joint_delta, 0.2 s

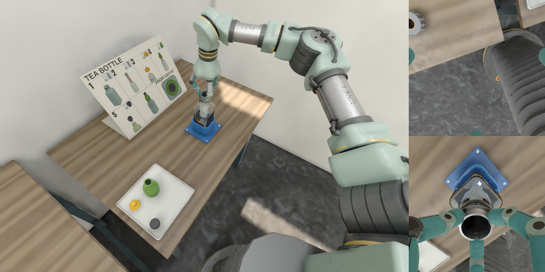R joints 116 64 -119 74 -113 108 -35, 495 -534 214, 0 0 -100, -99 -13 0, 32, tips 0 -24 146, 20 11 146, -21 12 145. L joints 109 35 -85 109 -113 124 -56, 431 140 310, 0 0 -100, 0 -100 0, 142, tips 0 82 147, 71 -41 147, -71 -41 147. Torso joints 339. Base. Camera 288 -21 682, 22 -56 -80, -91 -41 4

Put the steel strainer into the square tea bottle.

R502500499499500503497499t500498500i501501501m499501501 L500500500500500500500500 B500500500
